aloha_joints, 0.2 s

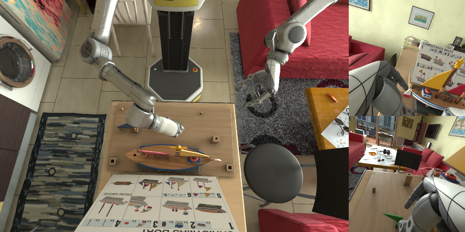R joints 60 28 -50 77 90 -61 -11, 692 15 951, -27 22 -94, 47 88 7, 16, tips 15 28 134, 16 73 136, 7 47 80, -11 43 71. L joints 76 91 -87 127 32 -26 134, 646 251 1184, 27 -72 -64, -94 -35 0, 28, tips 14 -20 134, 16 -81 136, 7 -47 80, -11 -44 71. Torso joints 782. Base. Camera 931 9 1767, -33 0 -94, -2 100 0
[1.327, 1.588, -1.516, 2.220, 0.552, -0.458, 2.338, 0.27, 0.014, -0.020, 0.134, 0.016, -0.081, 0.136, 0.007, -0.047, 0.080, -0.011, -0.044, 0.071, 1.044, 0.495, -0.872, 1.344, 1.565, -1.066, -0.188, 0.15, 0.015, 0.028, 0.134, 0.016, 0.073, 0.136, 0.007, 0.047, 0.080, -0.011, 0.043, 0.071, 0.782, 0.000, 0.000, 0.000]

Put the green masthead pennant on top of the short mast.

[1.327, 1.588, -1.516, 2.220, 0.552, -0.458, 2.338, 0.27, 0.014, -0.021, 0.134, 0.016, -0.081, 0.136, 0.007, -0.047, 0.079, -0.011, -0.044, 0.071, 1.020, 0.485, -0.882, 1.344, 1.538, -1.040, -0.178, 0.08, 0.016, 0.032, 0.134, 0.017, 0.067, 0.136, 0.007, 0.047, 0.080, -0.011, 0.044, 0.071, 0.782, 0.000, 0.000, 0.000]
